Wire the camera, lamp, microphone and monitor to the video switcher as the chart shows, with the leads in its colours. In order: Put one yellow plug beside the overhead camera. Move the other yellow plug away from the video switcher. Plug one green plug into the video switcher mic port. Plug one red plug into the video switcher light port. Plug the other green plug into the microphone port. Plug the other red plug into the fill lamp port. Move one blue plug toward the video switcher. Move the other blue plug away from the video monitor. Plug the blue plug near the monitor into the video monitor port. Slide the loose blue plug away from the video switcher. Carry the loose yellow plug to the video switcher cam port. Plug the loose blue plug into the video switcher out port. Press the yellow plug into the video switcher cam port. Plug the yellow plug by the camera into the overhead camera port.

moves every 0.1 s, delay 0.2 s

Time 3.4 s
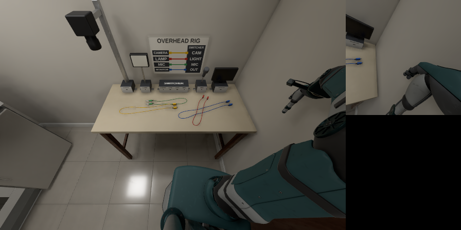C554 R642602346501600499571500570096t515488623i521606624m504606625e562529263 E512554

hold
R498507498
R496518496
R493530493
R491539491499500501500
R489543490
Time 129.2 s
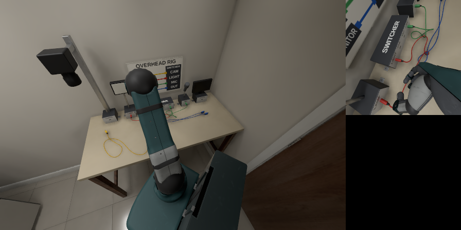C546 R440664412425556535566568532016t517525607i517568608m507543574e481547331 E441547

R545499506506490488500
R545499507505489488500
R546499507505490487500
R545499507505490487500
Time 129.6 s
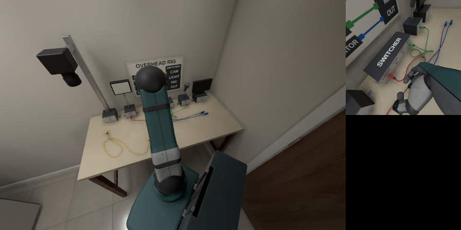C546 R459664415430566529570553549016t517525607i517568608m507543574e489546332 E441547

R545498507504490487500
R545498506503490486500
R545499506503490486500
R545499506503490486500
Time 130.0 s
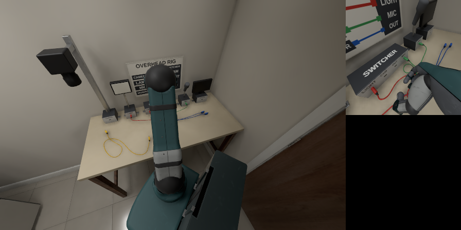C546 R480664418442578523569533564016t517525607i517568608m507543574e496545332 E441547

R545499506502490486500
R545498506502489485500
R544499506501489485500
R544499506501489485500
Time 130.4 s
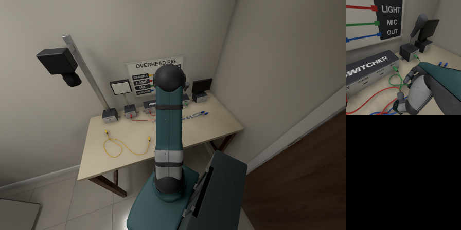C546 R497664420454587518564519574016t517525607i517568608m507543574e503545332 E441547

R543499506500489485500
R543499506500489485500
R543499506500490485500
R542500506499489486500
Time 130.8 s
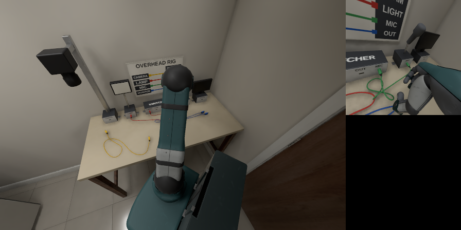C546 R515664423472595512553505585016t517525607i517568608m507543574e509546334 E441547

R540502506498489486500
R538504509499489486500
R536507511499489486500
R535510512498488486500
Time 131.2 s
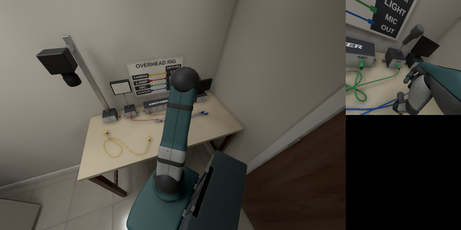C546 R535665427493599507537496593016t517525607i517568608m507543574e515549337 E441547

R534512512497488486500
R533513513497488486500
R532513513498488486500
R532513513498488486500
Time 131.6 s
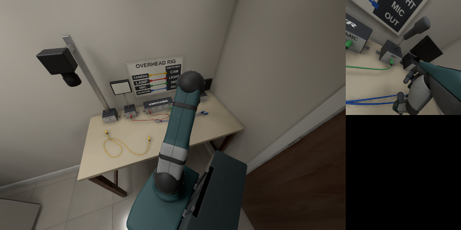C546 R548670432510599504520494598016t517525607i517568608m507543574e521556342 E441547

R532512512497488486500
R531512512497488487500
R531513512497489487500
R526511511497490489500
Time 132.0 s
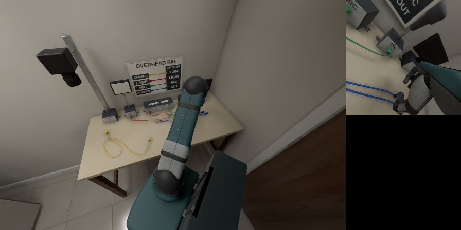C546 R562675438530595503501496600016t517525607i517568608m507543574e526564348 E441547

R521509508498492491500
R512504504499496494500
R504501501
hold
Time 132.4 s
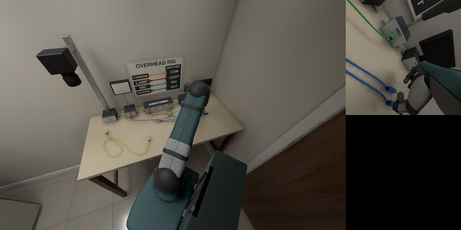C546 R571679442542591504490500599016t517525607i517568608m507543574e530570351 E441547

R500500500500500500500
hold
hold
R499509499
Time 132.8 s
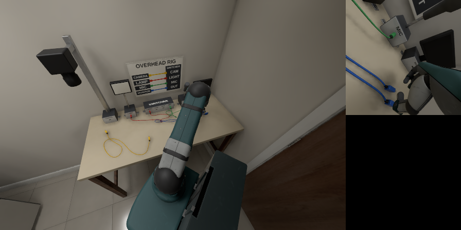C546 R571679442542591504489500599016t517525607i517568608m507543574e530570351 E441547

R499517499
R499518500
R500514500
R500512500
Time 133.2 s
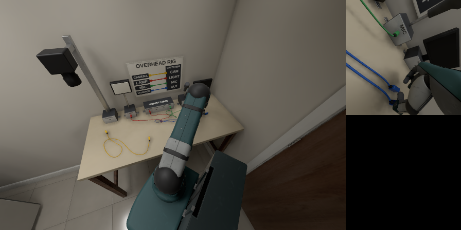C546 R571684442542591504489500599016t517525607i517568608m507543574e531573353 E441547

R500511500
R499507500
R499502500
hold
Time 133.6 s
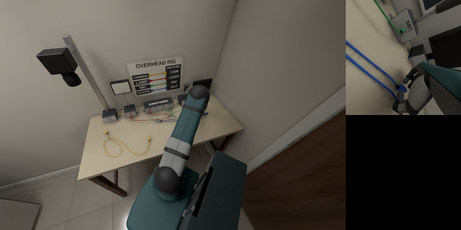C546 R571689442542591504489500599016t517525607i517568608m507543574e531576354 E441547

hold
hold
Rt501505500i501495500
hold
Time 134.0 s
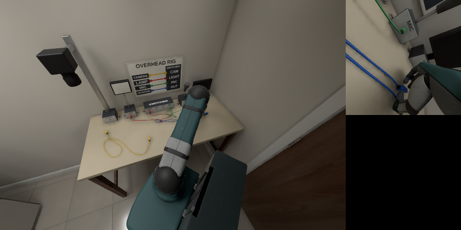C546 R571689442542591504489500599016t517525607i517568608m507543574e531576354 E441547

Ri500495500
Ri500495500
Rt500502499i500495500
Ri501495500
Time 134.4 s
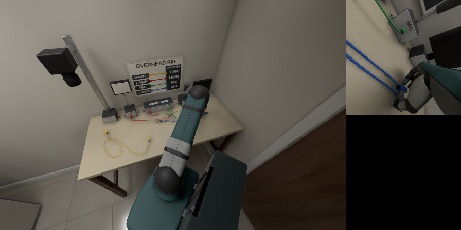C546 R571689442542591504489500599008t518530607i518562608m507543574e531576354 E441547

Rt500503500i501495500
Rt500503500i501495500
Rt500504500i500495500
Rt500504498i500496498
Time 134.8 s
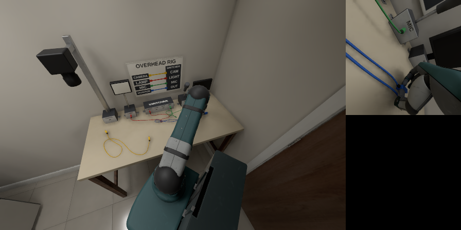C546 R571689442542591504489500599003t518532607i519557608m507543574e531576354 E441547

Rt501511494i502489493m500500497
Rt502517490i504483488
Rt502519489i504482487m500500497
Rt502520489i504481487m500500497
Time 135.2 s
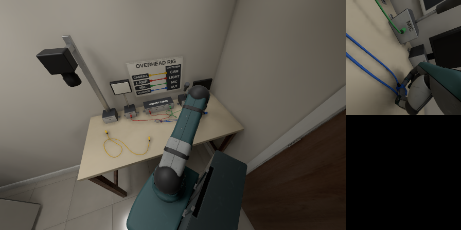C546 R571689442542591504489500599000t518534606i518556609m507543572e531576354 E441547

Ri504481486m500500497
Rm500500497
Rt502519488m500500497
R501499500
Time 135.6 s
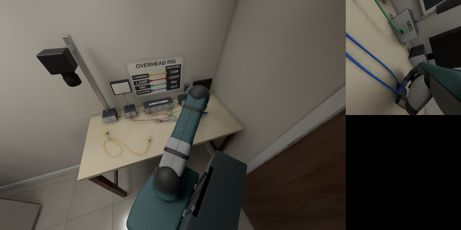C546 R571688442542591505489500599000t518535606i519556609m507544568e531576354 E441547

R502488503m500500497
R501475504499499499500
R493471497497495497500
R485476486494491496500m500501498
R478484477492488494500
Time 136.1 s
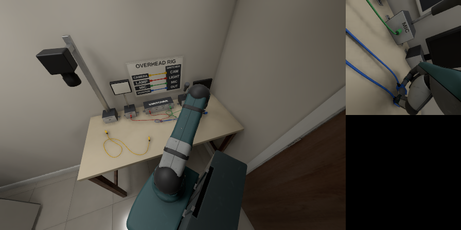C546 R571682442543590504488501599000t518535606i519556609m507544565e529571352 E441547

R474491470492486493500
R472496467492486493500
R471497465491485494500
R470497463491485494500
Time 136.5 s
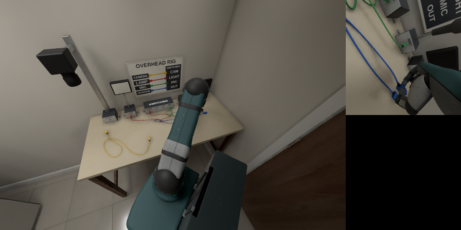C546 R562675432551586504470513595000t518535606i519556609m507545563e524560345 E441547

R469496461492485494500
R469497459492484494500
R468498460492484494500
R467500463492484495500
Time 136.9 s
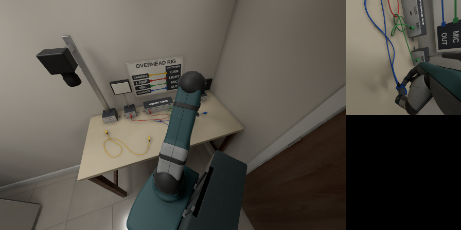C546 R549674416558581507452527584000t518535606i519556609m507545563e518551337 E441547

R466502468493484495500
R465505473494483495500
R464507477495483496500
R463508480495483496500
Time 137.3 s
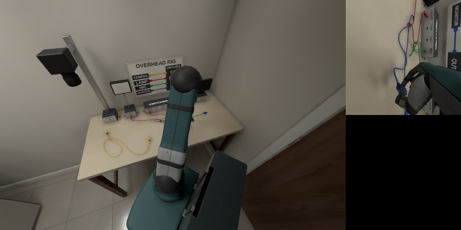C546 R536674401563577514437540566000t518535606i519556609m507545563e511545331 E441547

R463508481495483496500
R464509480495483496500
R464509480496483496500
R465509479497483496500
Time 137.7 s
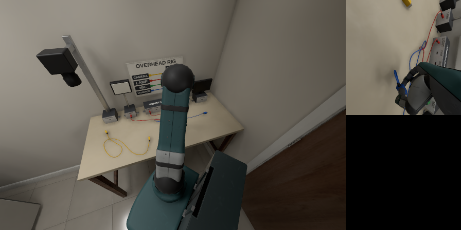C546 R521677392563574525425548545000t518535606i519556609m507545563e505543330 E441547

R468509480497484497500
R475510485497487497500
R482513491498490498500
R490515501499495499500
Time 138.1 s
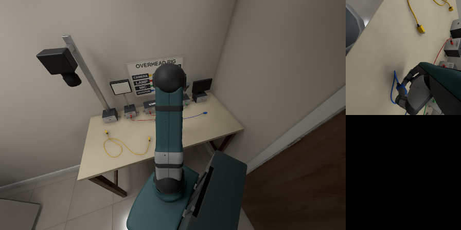C546 R507681383559572537420554524000t518535606i519556609m507545563e500543330 E441547

R497514508
R500509507
hold
R499500500
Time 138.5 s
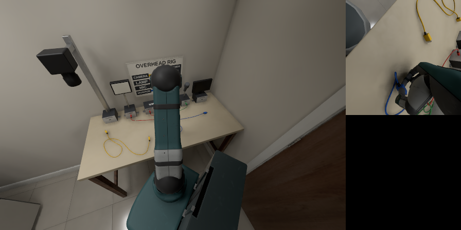C546 R504687384558571540419556518000t518535606i519556609m507545563e499547336 E441547

hold
hold
hold
Rt501511494i502488493
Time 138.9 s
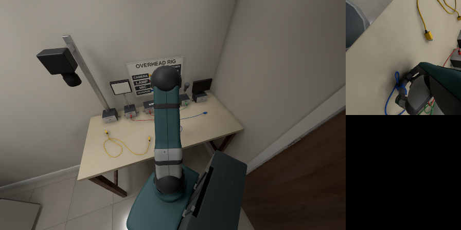C546 R504687384558571540419556518000t518535606i519556609m507545563e498547336 E441547

R500499500t500501500i500499500
R500498500t500498500i500502500
R499497500t500496501i500504500
R498497500t499492500i499511499m500499502
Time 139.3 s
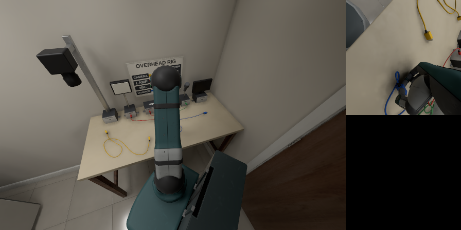C546 R504687384558571540419556518001t518534607i518556609m507545563e498547335 E441547

R498497500500499500500t499481502i498522498m500499506
R498496500t498486501i498518499
R498496500t499491501i499510499m499500506
Rt498498499i499502500m499500506
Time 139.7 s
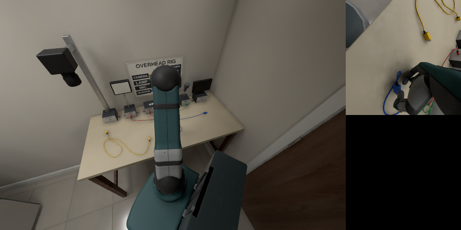C546 R503685384558571540419556517023t517521608i517573608m507543567e498546334 E441547

hold
Rt500500499
hold
hold
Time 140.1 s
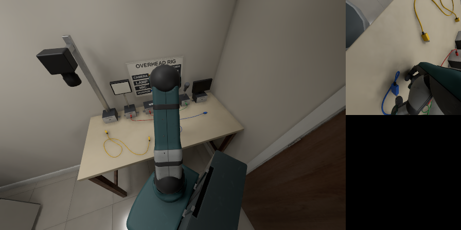C546 R503684384557571540419556517030t515516607i516578608m506543574e498546333 E441547

R500500500500501500500i500499500
R502500500500506502500t501503499i501495500
R504501500501512505500
R505503500502515506500t501506500i501495500
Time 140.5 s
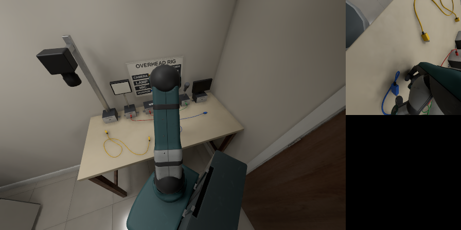C546 R503684384558572539419555518029t516516607i516578608m506543574e498546333 E441547

R505505499502516507500t500504500i500495500
R505506499502514506500t500503500i500495500
R504506499502511505500i500495500
R502504499501506503500t500501500i501495500
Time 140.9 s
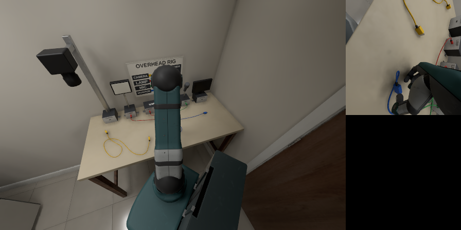C546 R505686384558576528420547538020t517522607i517571608m506543574e500547335 E441547

R501502500500502501500t501503500i501495500
Rt501504500i501495500
Rt501504500i501495500
Rt500504500i500495500
